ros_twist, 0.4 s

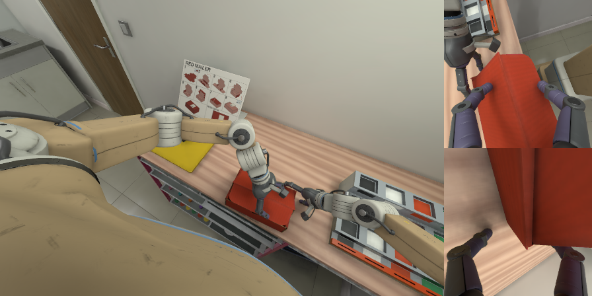R 476 -82 927, 33 46 -83, 8 86 50, 90, tips 0 -54 146, 0 53 146. L 336 -16 1031, -3 -51 -86, -97 22 -10, 80, tips 0 43 146, 0 -53 147. Base. Head 31 53. Camera 80 38 1616, 52 31 -80, 51 -86 0

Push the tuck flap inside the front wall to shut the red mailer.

right_twist: {linear: {x: -0.001, y: 0.001, z: 0.000}, angular: {x: 0.00, y: 0.00, z: 0.00}}
right_gripper: {position: 0.089}
right_thumb: {thumb_x: 0.000, thumb_y: 0.000, thumb_z: 0.000}
right_index: {index_x: 0.000, index_y: 0.000, index_z: 0.000}
left_twist: {linear: {x: 0.016, y: -0.004, z: -0.021}, angular: {x: 0.02, y: -0.51, z: 0.01}}
left_gripper: {position: 0.071}
left_thumb: {thumb_x: 0.000, thumb_y: 0.002, thumb_z: 0.000}
left_index: {index_x: 0.000, index_y: 0.029, index_z: 0.000}
cmd_vel: {linear: {x: 0.000, y: 0.000}, angular: {z: 0.000}}
head: {pan: 0.00, tilt: 0.00}
